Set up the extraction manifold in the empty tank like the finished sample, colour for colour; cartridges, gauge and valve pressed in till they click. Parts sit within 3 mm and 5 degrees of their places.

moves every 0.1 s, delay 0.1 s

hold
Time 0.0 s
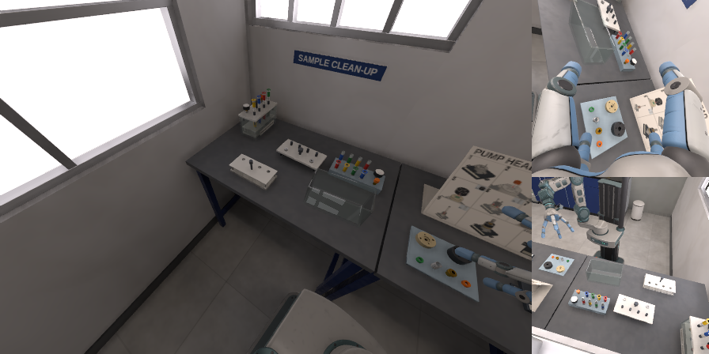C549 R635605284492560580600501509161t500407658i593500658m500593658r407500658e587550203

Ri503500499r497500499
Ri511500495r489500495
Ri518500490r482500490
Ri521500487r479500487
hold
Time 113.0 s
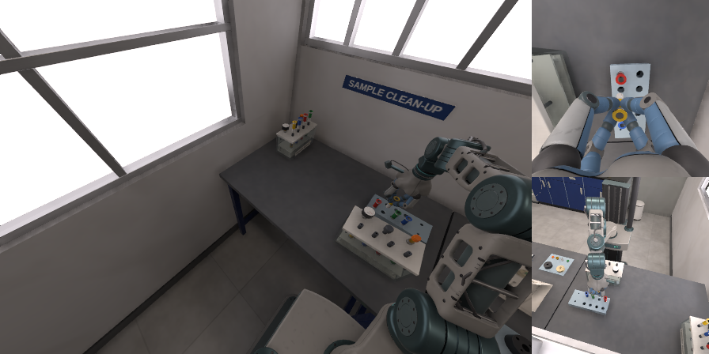C549 R629648348501600504600499499009t500486656i513500657m500513657r485500657e599561283

R474456482506500498500t500535472i450500448m500450448r549500450
R469462480505501499500
R465467477503501500500
R461472475500500502500
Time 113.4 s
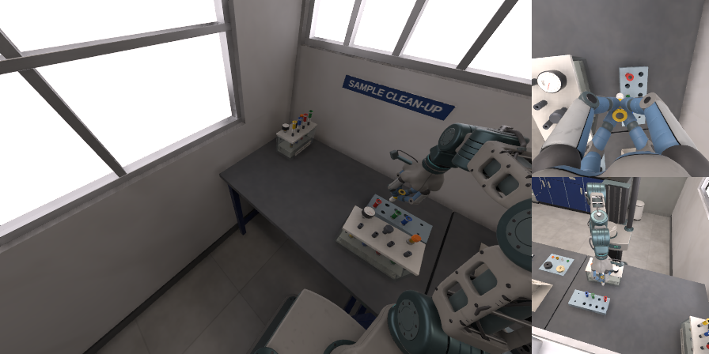C549 R618629341505599513600495498008t500486656i512500657m500513657r486500657e590552266

R458478474497500503500e489495472
R456485473494500503500e491498478
R456491473492501503500
R457500475492501502500
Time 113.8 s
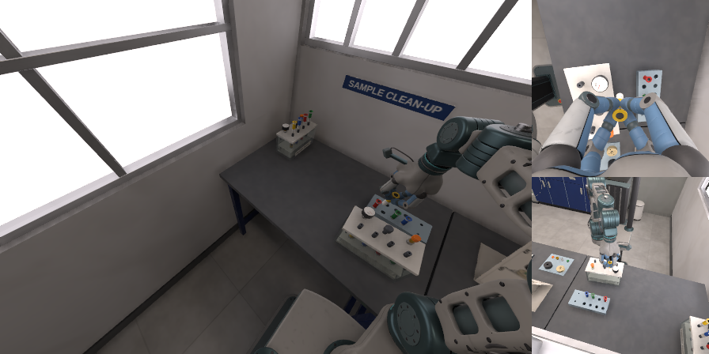C549 R601619330502599511600498498008t500486656i512500657m500513657r486500657e584550253

R462508477493500502500
R472515483495500501500
R483519489496500501500
R491518495t500533475i452500451m500451451r548500452
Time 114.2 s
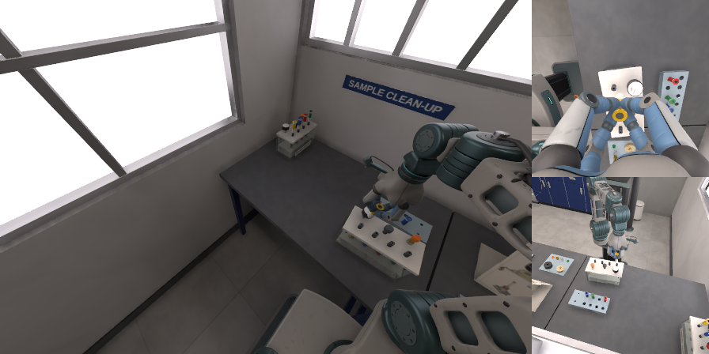C549 R585621321501600502600499497008t500486656i512500657m500513657r486500657e581550247

R497513498t500529480i456500460m500456460r543500461
Rt500525484i460500467m501460467r539500468
R500502500
hold
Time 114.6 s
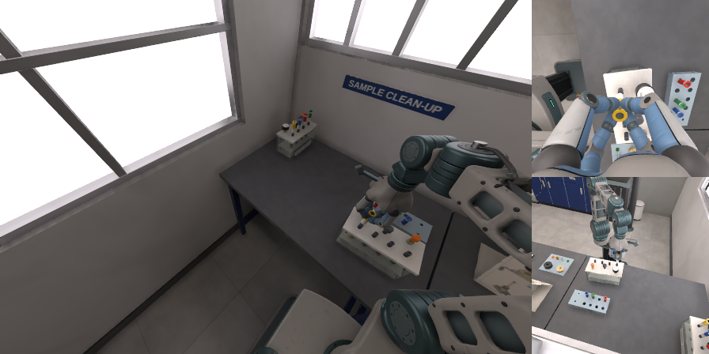C549 R583627319500600500600500497008t500486656i513500657m500513657r485500657e581550248

hold
R502500500
R502501500
R502503500
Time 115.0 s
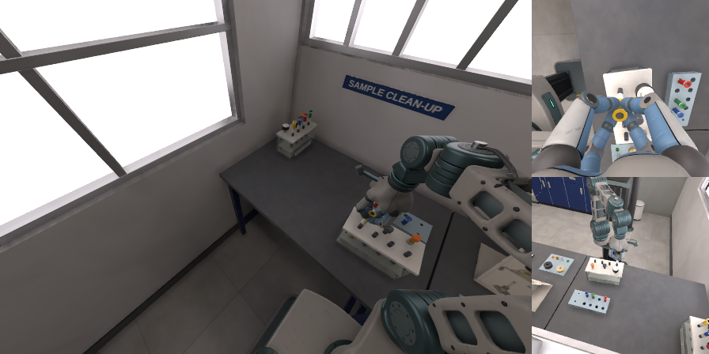C549 R583627319500600500600500497009t500486656i513500657m500513657r485500657e581550248

R501504500
R500505500
R500505500
R500505500
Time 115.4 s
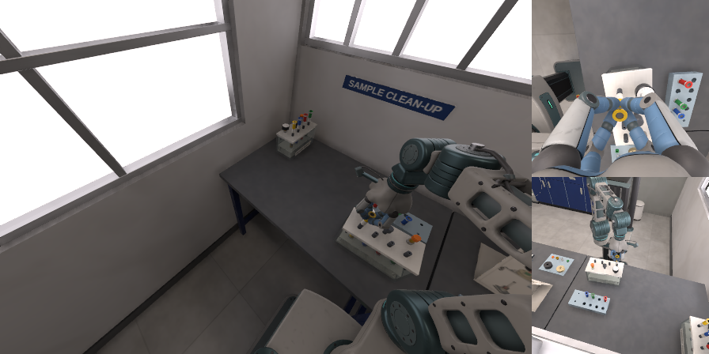C549 R584629319500600500600500497009t500486656i513500657m500513657r485500657e581550248

R500507500t500528480i456500460m501456460r543500461
Rt500532477i453500454m501452454r547500455
Rt500534473i450500447m501450447r549500448
Rm501450447r549500449
Rm501450447
R500505500t500534474m501450447
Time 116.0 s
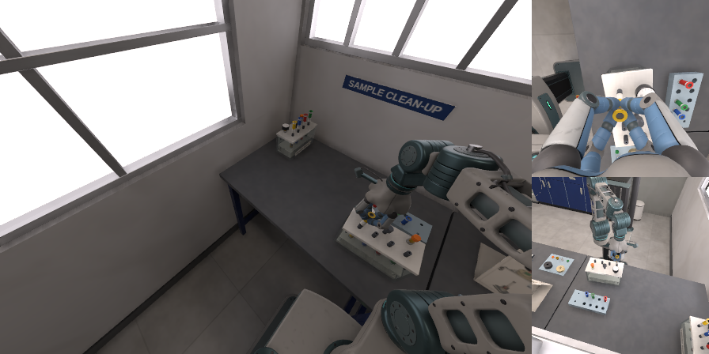C549 R584630320500600501600500497008t500486655i513500657m500513657r486500657e581550249

R499508500
R498512501
R498515501t500535472i450500448m500450448r549500450
R499516501
hold
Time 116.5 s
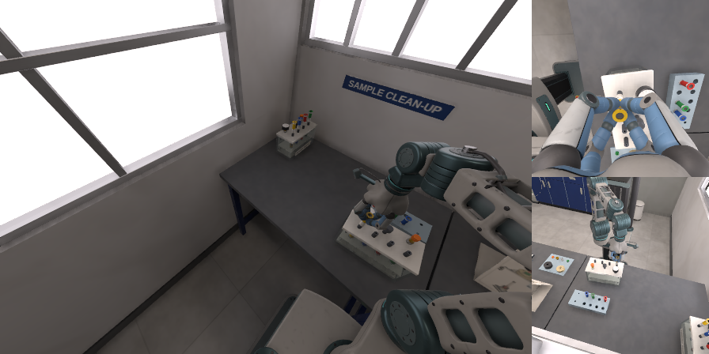C549 R583631320500600501600500497008t500486656i512500657m500513657r486500656e581550249

hold
R500510500
R500507500
R500503500
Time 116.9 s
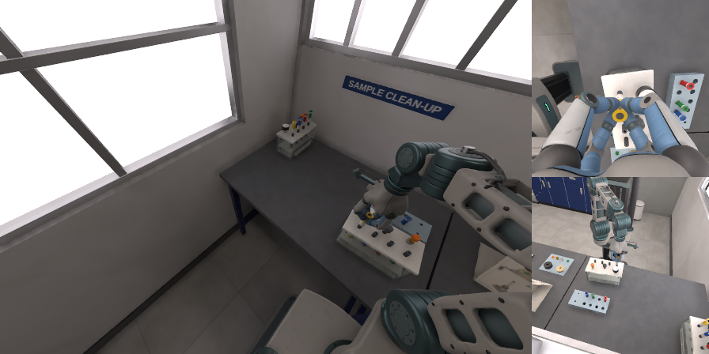C549 R583631320500600501600500497008t500486655i513500657m500513657r486500656e581550250

R500500500
R500500500
hold
Rt500532477i454500456m500454456r545500458
Rt500527482i459500465m500459465r540500467
Rt500520488i468500477m500468477r531500478
Rt500507496i488500494m500488494r511500494
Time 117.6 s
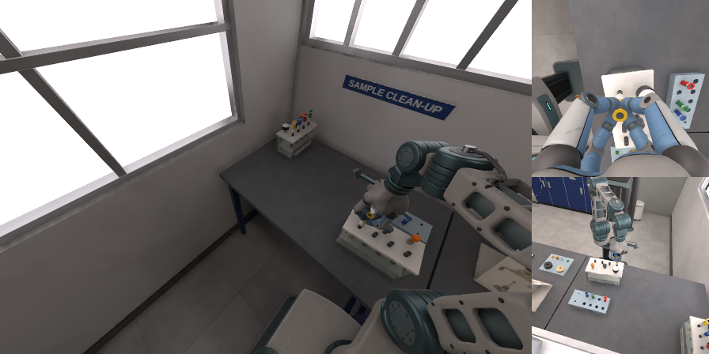C549 R583631320500600500600500497008t500486656i513500657m500513657r486500656e581550249

Rt500499500i501500500m500501500r499500500
Rt500497500i503500500m500503500r497500500
Rt500496499i505500499m500505499r496500499
Rt500490500i511500499m500511499r491500499
Rt500490501i511500500m500510500r491500500
Rt500495502i507500501m500507501r494500501
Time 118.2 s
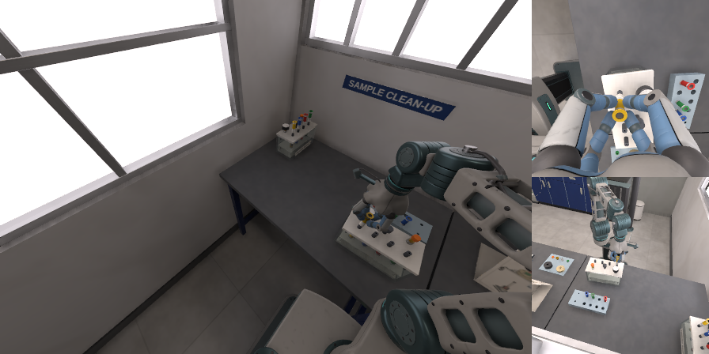C549 R583631320500600500600500497020t500480656i519500657m500519657r480500656e581550249

R500498500t500499501m500502501r498500501
R500491500
R500483500
R502480501
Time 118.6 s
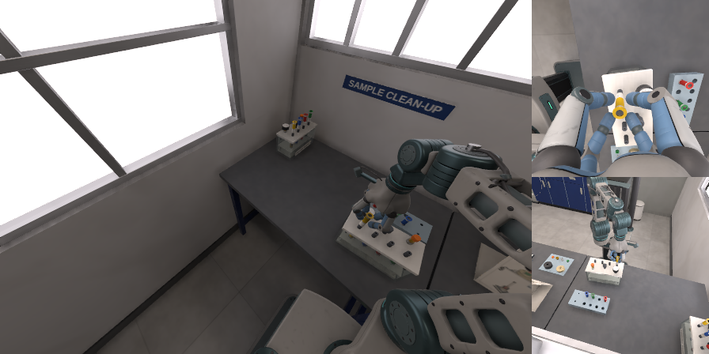C549 R583629319500600500600500497032t500475657i526500658m500526658r474500657e581550248

R506481502
R518485505502500500500
R531490507505499499500
R542497509507499498500
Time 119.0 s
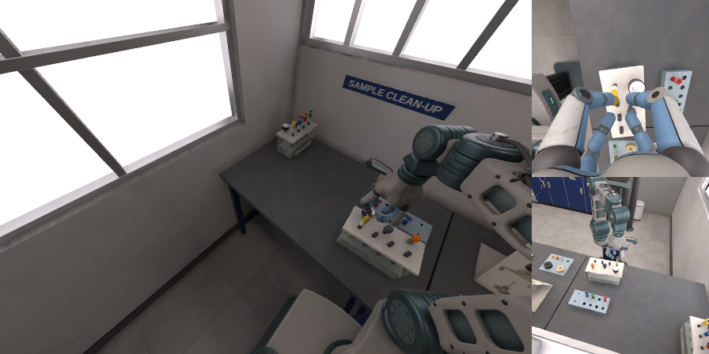C549 R588621321500600503600500497032t500475657i526500658m500525658r475500657e581550248

R548503511508499497500
R550509512509499497500
R550513512508499496500
R548516512506499496500
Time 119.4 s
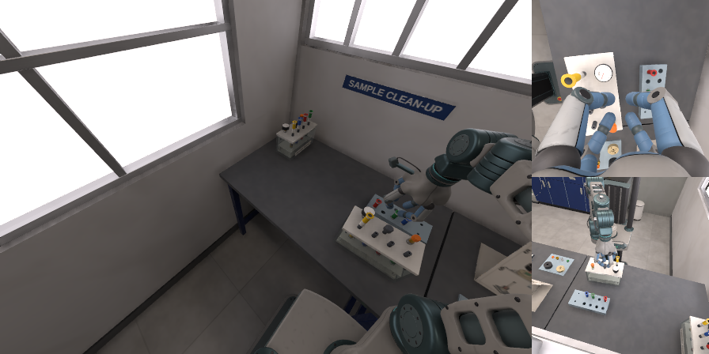C549 R609623326503599514600497499032t500475657i526500658m500525658r475500657e584550248

R546520512503499497500
R545524512499499498500
R543528512496499500500
R540533512494499501500
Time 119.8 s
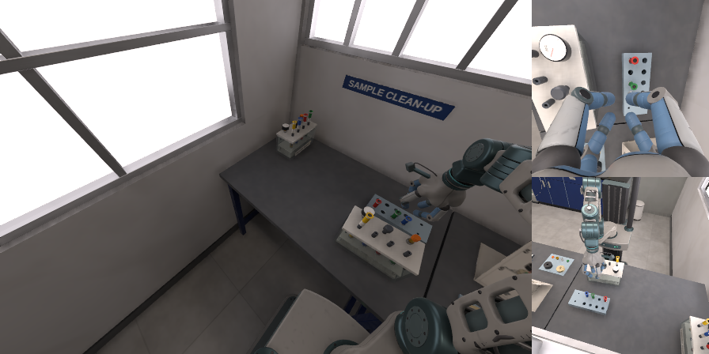C549 R626630330506598516600494500032t500475657i526500658m500525658r475500657e591551256

R535537511493499502500
R527538509493500502500
R520538507493500502500
R512534504495500502500
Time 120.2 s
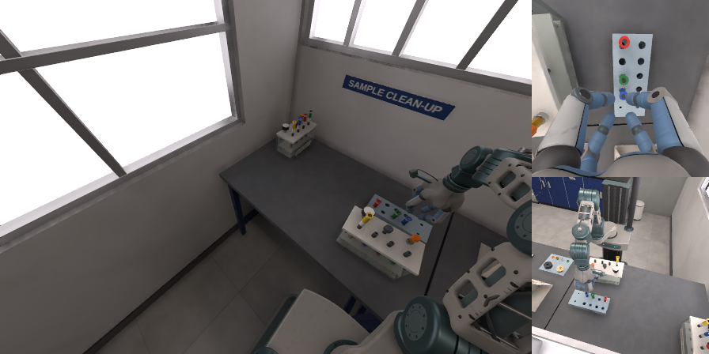C549 R642647334502600505600498502032t500475657i526500658m500525658r475500657e603557272

R506528503497500502500
R502519501498500501500
R501512501
R500506500
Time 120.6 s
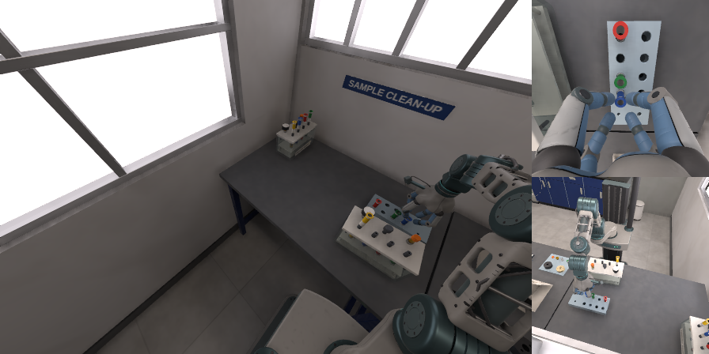C549 R645658335499600500600501502032t500475657i526500658m500525658r475500657e608563280

hold
hold
R500500500
R500501500
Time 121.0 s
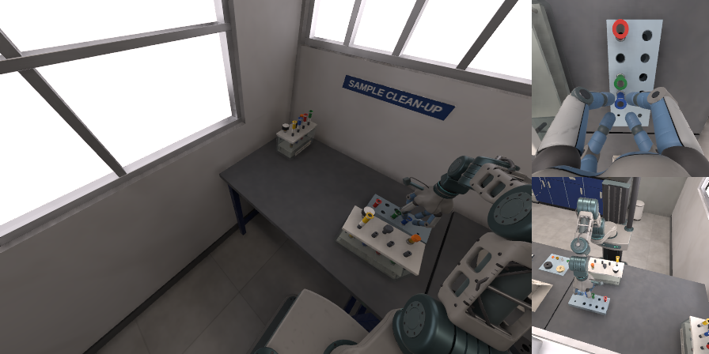C549 R645659335500600500600500502032t500475657i526500658m500525658r475500657e609564280

R500506500
R500512500
R500515500500499499500
R500515500e505506501
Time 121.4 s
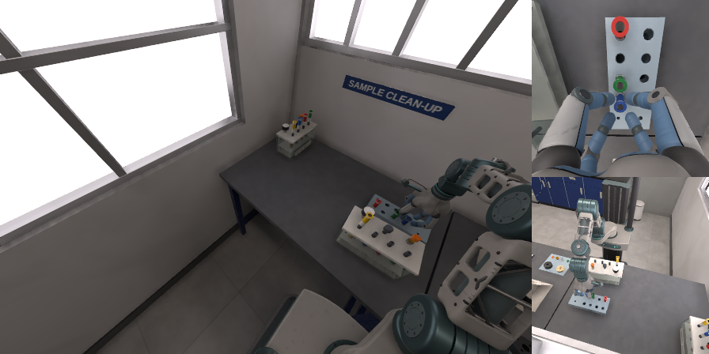C549 R645661335500600500600500502032t500475657i526500658m500525658r475500657e609564281

R500512500e505505500
R500508500e502503501
Re500501501
R499501500
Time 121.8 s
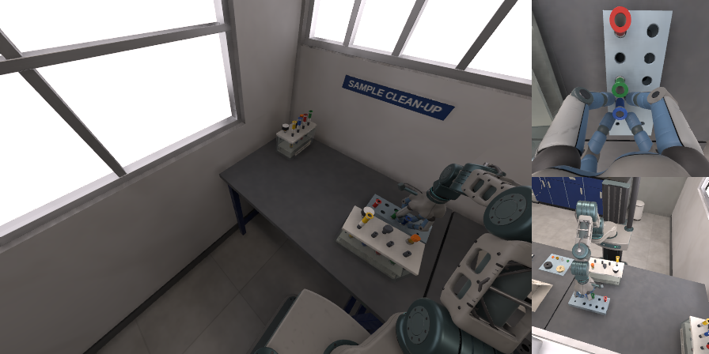C549 R645667336501600500600499502032t500475657i526500658m500525658r475500657e610566282

hold
hold
Rt500505500i495500500m500495500r504500500
hold
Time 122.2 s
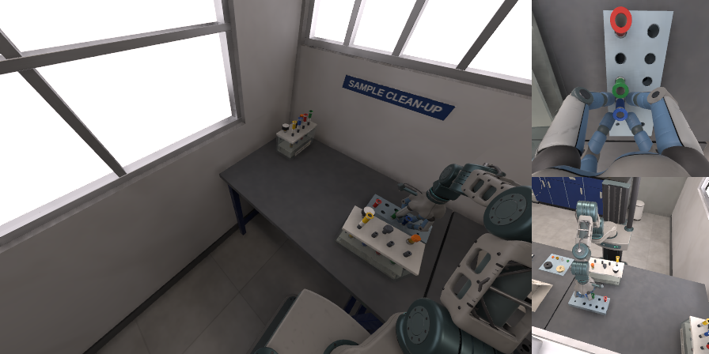C549 R645667335501600500600499503032t500475657i526500658m500525658r475500657e611567282

Ri494500500m500495500r505500500
Rt500505500i494500500m500494500r505500500
Rt500505500i494500500m500495500r505500500
Rt500505500i494500500m500494500r505500500
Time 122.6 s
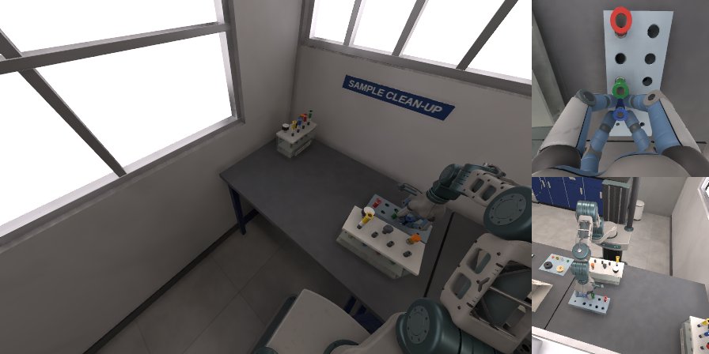C549 R645667335501600500600499503019t500481657i519500658m500519658r480500657e610566282

Rt500505500i494500500m500494500r505500500
Rt500503500i494500500m500497500r505500500
Rt500507496i488500493m500488493r511500494
Rt500522485i467500475m500466475r532500477
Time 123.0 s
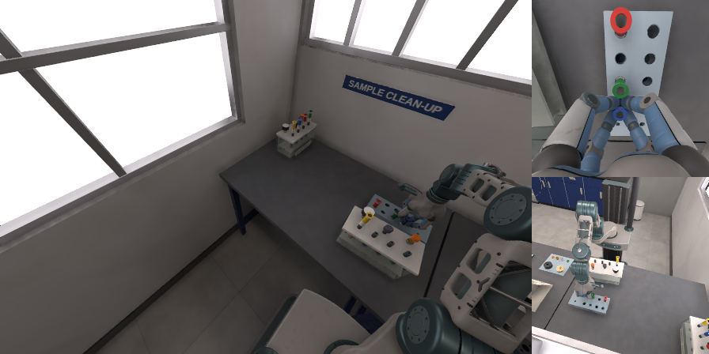C549 R645666335501600500600499503013t500484658i515500659m500516659r484500658e610566282

Rt500534473i452500453m500452454r547500455
Rt500536470i450500447m500449447r550500449
R500498500t500535472r549500450
R500490500
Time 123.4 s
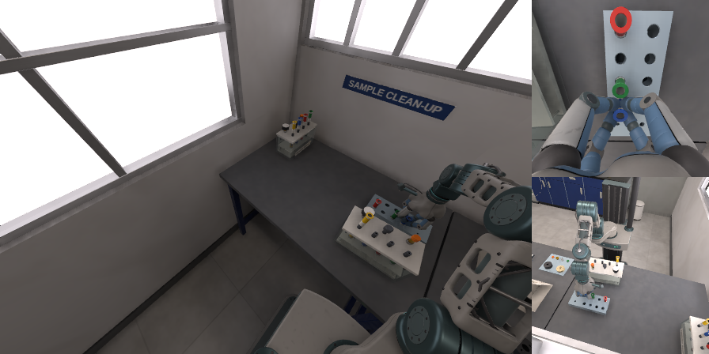C549 R645667335501600500600499503008t500487656i513500657m500514657r486500656e610567282

R500479500
R499465499501500500500
R496454498502500499500
R491449496504500498500
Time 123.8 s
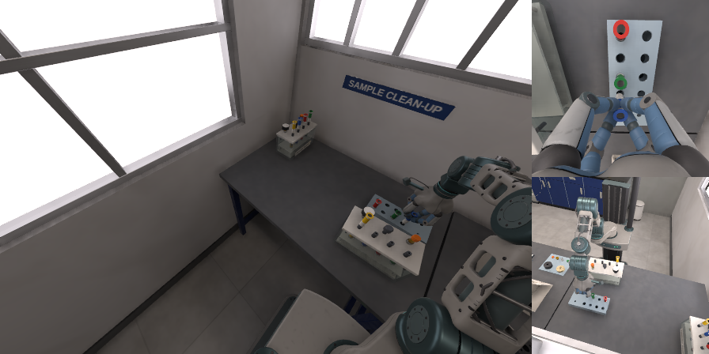C549 R645658335501600501600499503008t500487656i513500657m500514657r486500656e609564279

R485449493506500497500
R478453488507500497500
R471456485506500497500
R465462483505500498500
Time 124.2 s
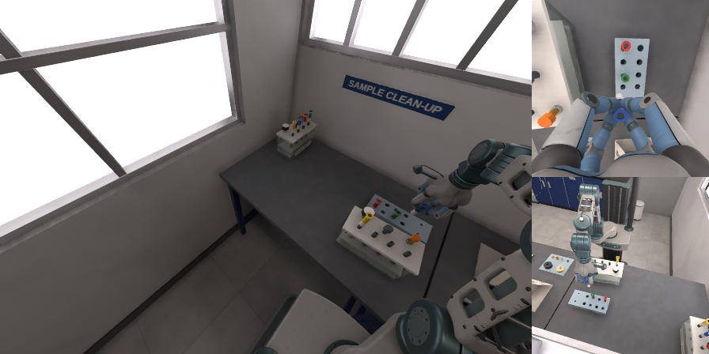C549 R637634332506599510600494502008t500487656i513500657m500514657r486500656e600554266

R461467482503500500500
R458473480500499502500
R455479479497499503500
R452486479494500504500
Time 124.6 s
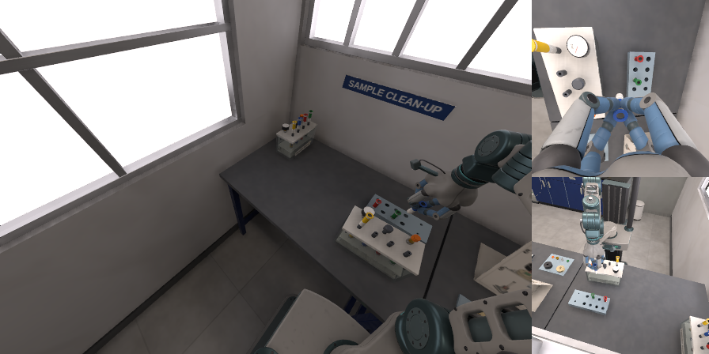C549 R620621324506599514600494503008t500487656i513500657m500514657r486500656e589550250

R451491479492500504500
R453500480492499504500
R458508482493499503500e497501490
R469516487494500502500
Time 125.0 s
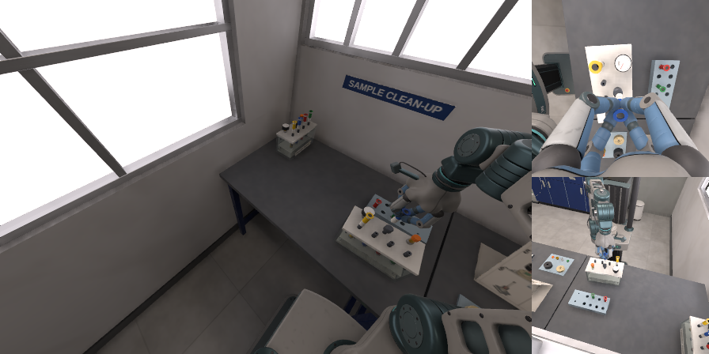C549 R600619315502600505600498504008t500487656i513500657m500514657r486500656e583550242

R481520492496500501500t500534474
R491518496497500501500
R497513498499500501500
R500507500
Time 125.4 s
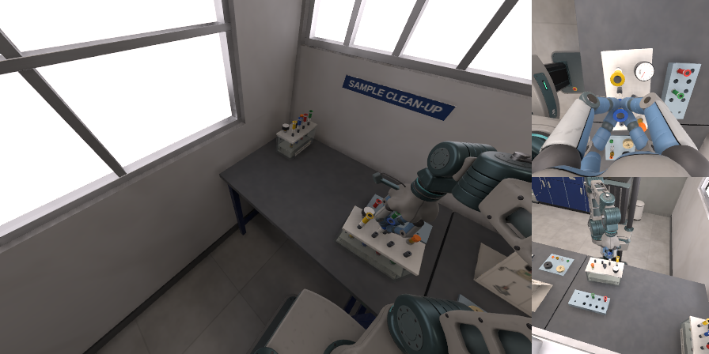C549 R593625312501600500600499504008t500487656i513500657m500514657r486500656e583550240

hold
hold
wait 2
R500501500
R500502500
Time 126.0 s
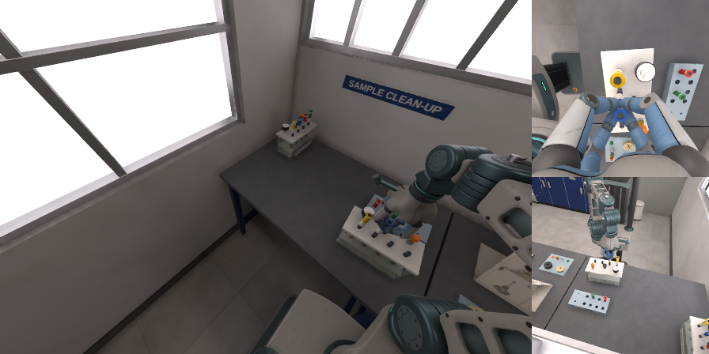C549 R593627312500600500600500504008t500487656i513500657m500514657r486500656e583550241

R501504500
R501505500
R500505500
R500505500
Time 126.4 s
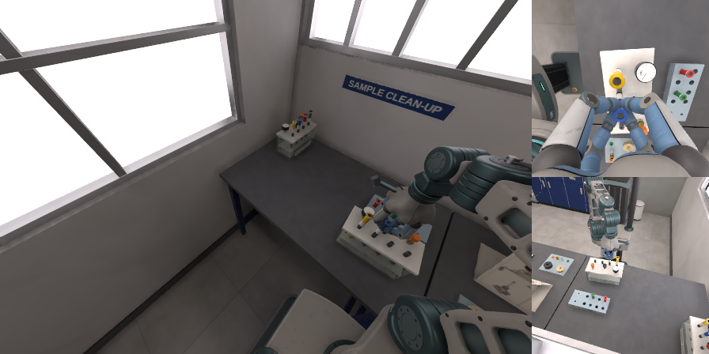C549 R593629312500600500600500504008t500487656i513500657m500514657r486500656e583550241

R500506500
R500506500
hold
hold
R498509500
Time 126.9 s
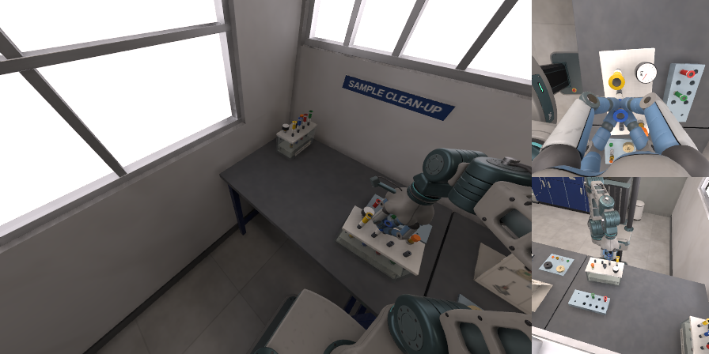C549 R593629312500600501600500504008t500487656i513500657m500514657r486500656e583550242

R497513499
R498515499t500534472m500450448
R499517499
R499515500
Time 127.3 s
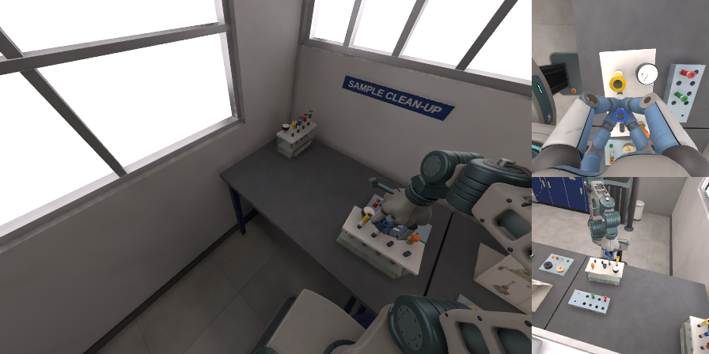C549 R593631312500600501600500503008t500487656i513500657m500514657r486500656e583550242

R499513500
R499510500
R499506500
R499502500
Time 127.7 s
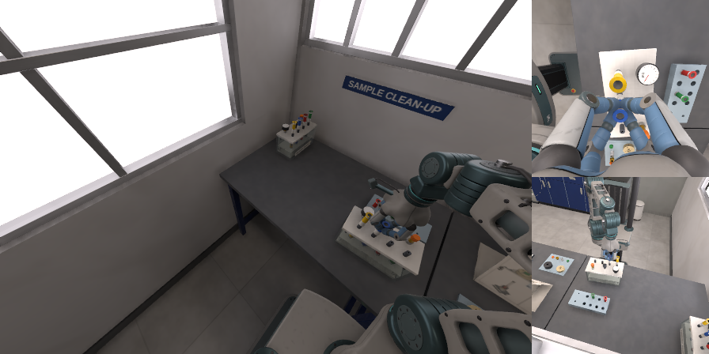C549 R593631312501600501600499503008t500487655i513500657m500514657r486500656e583550242

R499500500
R499499500
hold
hold
hold
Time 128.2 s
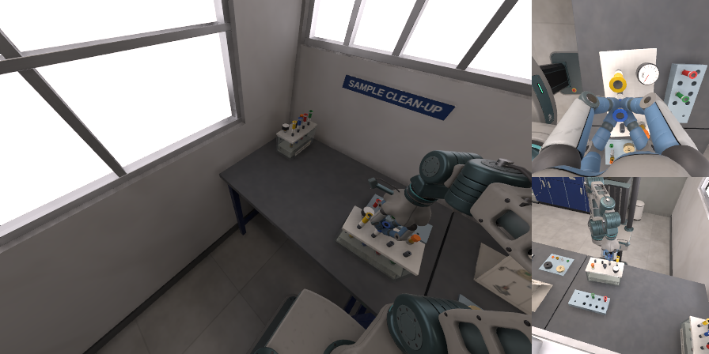C549 R592631312500600500600500504008t500487655i513500657m500514657r486500656e582550241

Rt500519488i470500478m500469478r530500479
Rt500501500i499500500m500501500r500500499
Rt500498500i502500500m500502500r498500500
Rt500496500i504500500m500504500r496500500
Rt500491500i510500499m500509499r492500500
Rt500489500i512500499m500510499r491500500
Rt500493501i509500500m500508500r493500500
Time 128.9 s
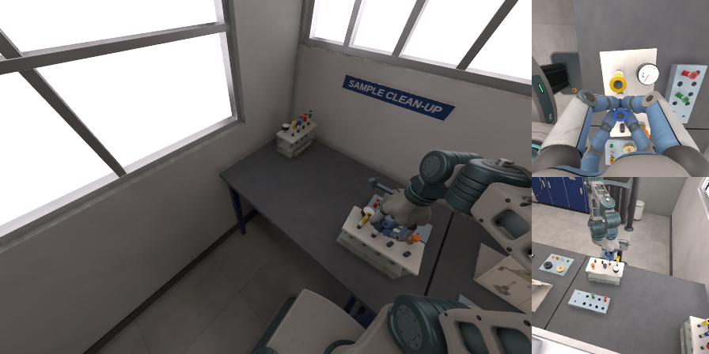C549 R592631312500600500600500504018t500482656i518500657m500519657r481500657e583550241

Ri504500501m500503501r497500501
R500495500
R500487500t500500501
R501481501
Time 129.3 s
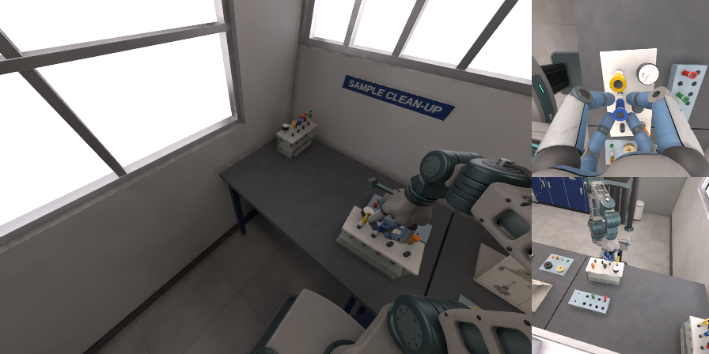C549 R592630312500600500600500504032t500475657i526500657m500526657r474500657e582550241

R503480502500501500500
R511483507501503500500
R523490515503505499500
R533498522505508499500
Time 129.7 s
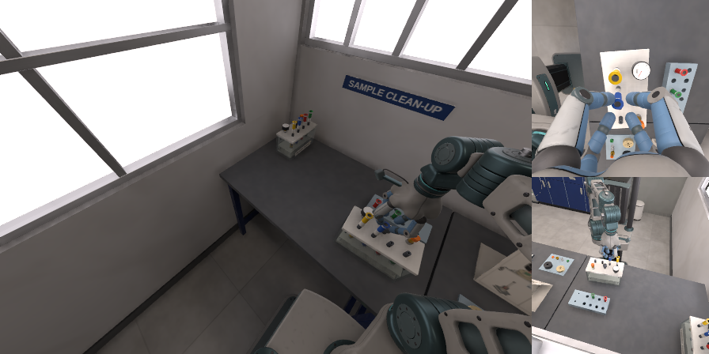C549 R593623312500600501600500503032t500474658i526500658m500525658r475500658e582550241

R540505527507510498500
R543511528507511498500
R543516528507510498500
R541521528505510498500
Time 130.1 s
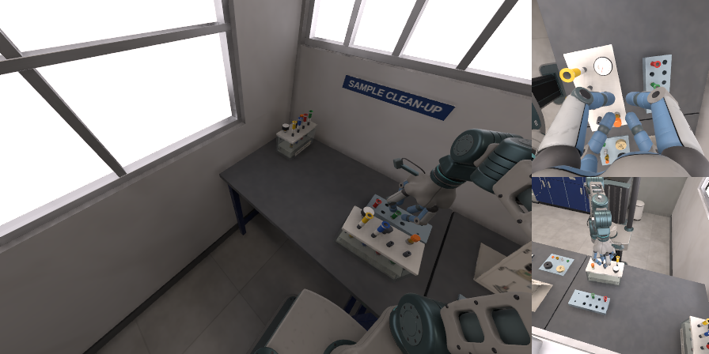C549 R610623324502600509599499488032t500474658i526500658m500525658r475500658e585550250

R539525527502510499500
R536531526499509501500
R534536524496508502500
R528540520495507502500
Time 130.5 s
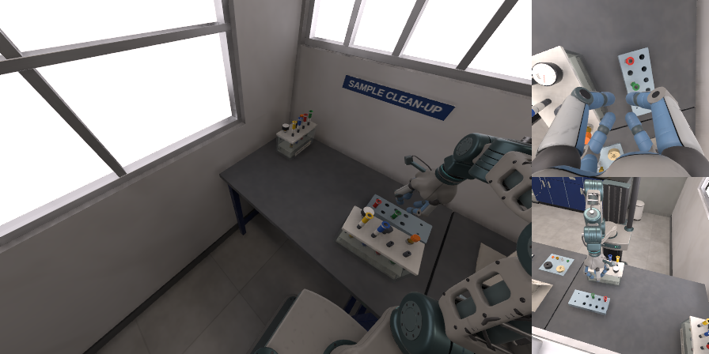C549 R627634335504599511597499475032t500474658i526500658m500525658r475500658e593552265

R521541515495505502500
R514538510495504501500
R509533506496502501500
R503525504
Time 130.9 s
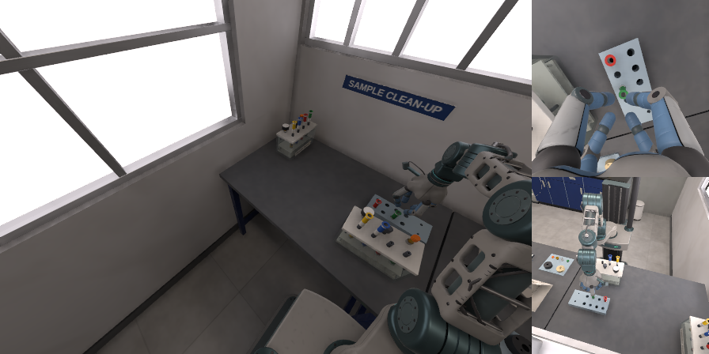C549 R637650341501600502594500467032t500474658i526500658m500525658r475500658e602560281

R501517501499500500500
R500510500
hold
hold
